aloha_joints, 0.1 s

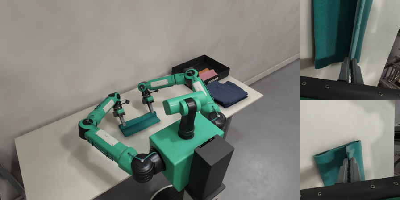R joints 99 26 -113 79 -49 95 -39, 562 -138 910, -59 4 -81, -81 5 59, 4. L joints 93 21 -103 74 123 -103 -41, 574 105 911, -58 4 -81, -81 5 58, 5. Torso joints 574. Base. Camera -417 508 2039, 64 -41 -65, -56 -83 -3
[1.629, 0.361, -1.806, 1.290, 2.146, -1.793, -0.712, 0.04, 1.735, 0.445, -1.978, 1.380, -0.859, 1.661, -0.686, 0.04, 0.574, 0.000, 0.000, 0.000]

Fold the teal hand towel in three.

[1.598, 0.320, -1.814, 1.192, 2.151, -1.829, -0.761, 0.06, 1.704, 0.403, -1.998, 1.282, -0.836, 1.700, -0.738, 0.00, 0.575, 0.000, 0.000, 0.000]
